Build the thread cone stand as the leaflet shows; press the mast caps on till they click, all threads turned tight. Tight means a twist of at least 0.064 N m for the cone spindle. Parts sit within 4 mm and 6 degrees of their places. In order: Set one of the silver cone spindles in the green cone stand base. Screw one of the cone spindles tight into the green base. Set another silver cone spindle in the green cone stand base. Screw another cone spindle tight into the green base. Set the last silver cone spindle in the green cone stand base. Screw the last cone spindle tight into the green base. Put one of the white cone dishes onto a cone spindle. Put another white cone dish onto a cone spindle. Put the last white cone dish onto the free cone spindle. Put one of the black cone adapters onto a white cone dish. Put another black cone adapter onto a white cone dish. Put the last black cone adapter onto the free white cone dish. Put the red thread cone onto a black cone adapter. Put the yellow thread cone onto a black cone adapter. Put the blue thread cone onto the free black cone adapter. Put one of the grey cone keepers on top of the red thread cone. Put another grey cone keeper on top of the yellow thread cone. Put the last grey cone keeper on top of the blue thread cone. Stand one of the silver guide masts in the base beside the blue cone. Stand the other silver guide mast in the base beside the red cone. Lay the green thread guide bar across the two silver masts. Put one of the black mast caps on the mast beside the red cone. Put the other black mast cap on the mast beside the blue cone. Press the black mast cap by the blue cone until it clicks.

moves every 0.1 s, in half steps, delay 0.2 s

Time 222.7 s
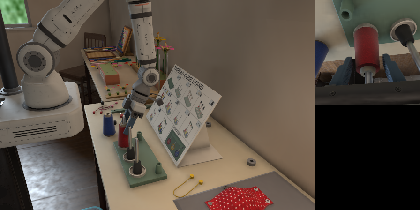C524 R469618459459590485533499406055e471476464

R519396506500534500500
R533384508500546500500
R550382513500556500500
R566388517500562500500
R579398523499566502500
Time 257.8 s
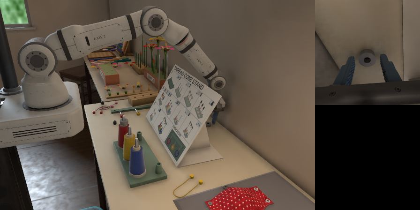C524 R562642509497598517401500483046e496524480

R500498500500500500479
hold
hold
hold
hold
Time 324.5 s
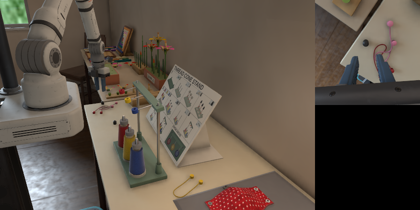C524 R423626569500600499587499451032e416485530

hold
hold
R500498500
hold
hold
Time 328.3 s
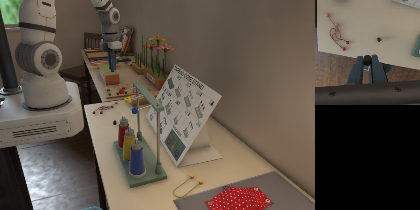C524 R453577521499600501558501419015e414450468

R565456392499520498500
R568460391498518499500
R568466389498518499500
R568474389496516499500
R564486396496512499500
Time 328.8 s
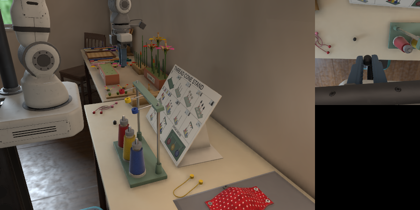C524 R469565494499600501543501410015e407449456

R556498410498510499500
R542508437
R523514463498504499500
R511512484
hold
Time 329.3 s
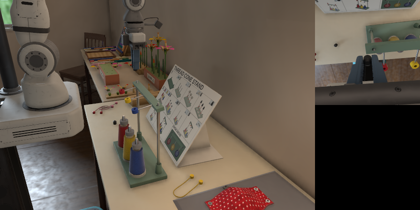C524 R482564472500600501535501406015e410449456

hold
hold
R500512500
R498524499
R498532499
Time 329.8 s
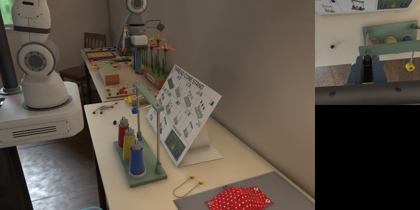C524 R483566471500600500534500406015e412449456

R498532499
R498526499
R500518500
R500512500
R502508501
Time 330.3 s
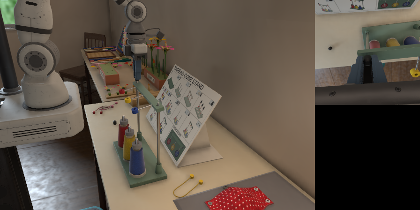C524 R482573471500600500534500406015e417450457

R502504501
hold
hold
R500506500
R502510501
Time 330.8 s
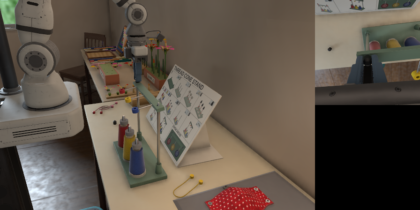C524 R483574471500600500534500406015e418450457

R502514501
R500518500
R498520499
R498524499
hold
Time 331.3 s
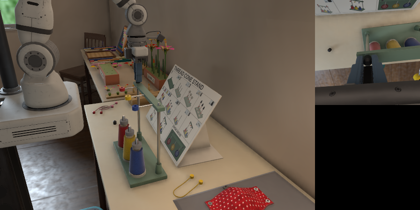C524 R483575471501600500534500406015e419450457

hold
hold
R498510499
R498504499
R498498499
R498494499
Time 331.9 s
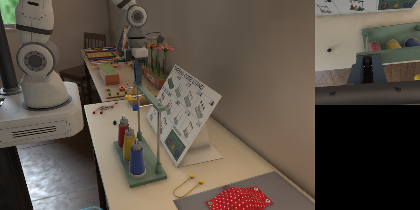C524 R483575471500600500534500406015e420450457

hold
hold
hold
R504502501
R510504503
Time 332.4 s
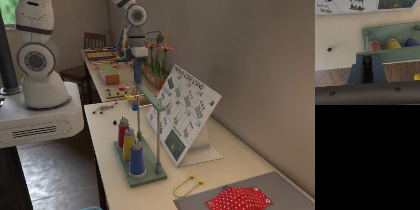C524 R483575471500600500534500406015e419450457

R512504503
R511502505
R504500501
R498500499
R495500496
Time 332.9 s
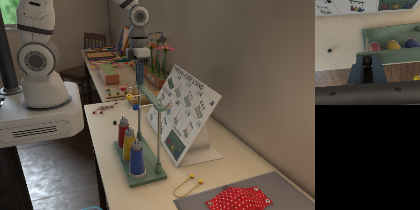C524 R485575472499600500534500406015e422450458

R493500496
R492500498
hold
hold
hold
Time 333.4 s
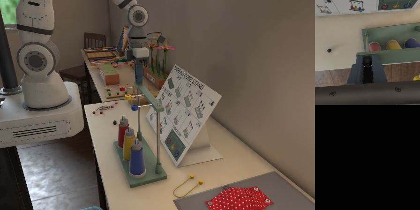C524 R483575471500600500534500406015e420450458

R500500500500500500513
hold
hold
hold
hold
hold
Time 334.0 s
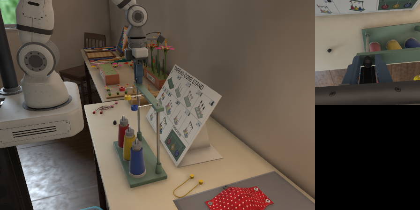C524 R483575471500600500534500406028e420450458

R500484500
R500468500
R493452508499500502500
R481450522499498504504
R463470547496496505500
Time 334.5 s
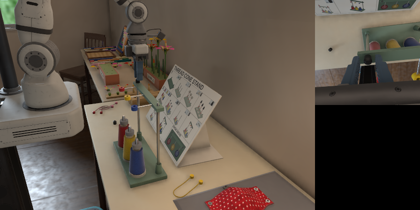C524 R482568472499600500534500406028e416449457

R444500571496496507500
R431534584497494512500
R429558583496494513500
R433576578495492515500
R438586576495492515500
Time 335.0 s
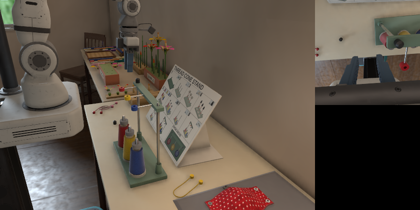C524 R468574490492600495539499408032e414449460

R442596568495492515500
R447604559493492517500
R454610551493492517500
R460614544494492515500
R466618536496494513500
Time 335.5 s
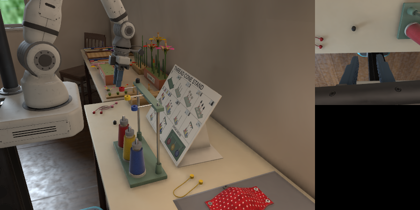C524 R455596505480597489545499411032e434458482

R473618528497494512500
R482610518497496510500
R489594509496496507500
R495568503
R498544501499498502500
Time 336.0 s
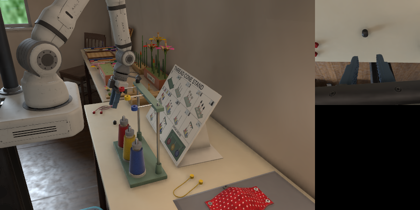C524 R449624512471594483549500413032e452479506

R500520500
hold
hold
hold
R503526503
R508550509
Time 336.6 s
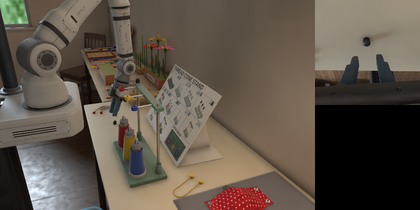C524 R449630512470594483550500413032e455484510

R507556506
R503544503
R500526500
hold
hold
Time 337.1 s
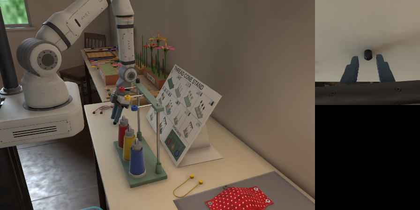C524 R450641513470594483550500413032e460494515

R498498499500500500476
hold
R500500500
hold
hold
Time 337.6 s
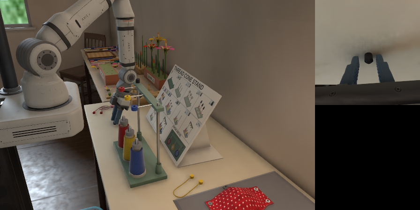C524 R450641513470594483550500413021e460494515

hold
hold
hold
R500482500
R501462498
R498432493500502500500
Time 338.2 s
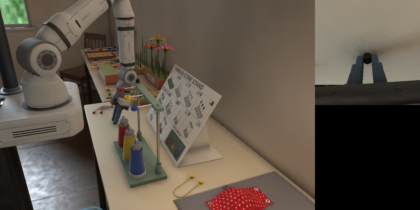C524 R450640513470594483550500413015e460493515

R498408487
R497388476500502500500
R496382463500502500500
R496384449500504500500
R500388437499504502500
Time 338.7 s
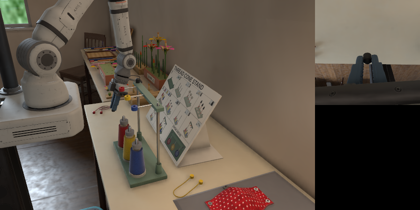C524 R450617508471594484549500413015e449472500

R503394426499504502500
R505400418498504501500
R509406413498504499500
R515412408498504501500
R522418404498506501500
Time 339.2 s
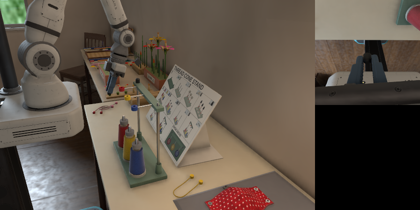C524 R451590490470594485545500411015e430454473

R529424400
R538428399498504499500
R545434398498504499500
R553440399498506499500
R559446399
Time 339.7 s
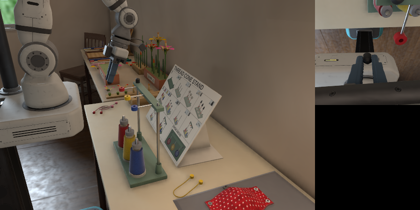C524 R459569462469594487540500409015e414449457

R569454400498504501500
R578462400498504501500
R587470405
R592478408498504499500
R598490414
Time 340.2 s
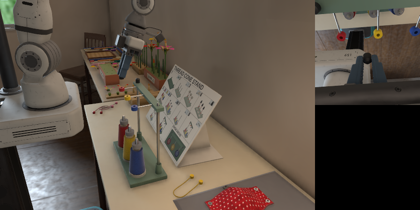C524 R475560440468594487537500407015e419450453

R604502422500502500500
R598516435500502500500
R583526452
R555530470
R531528486
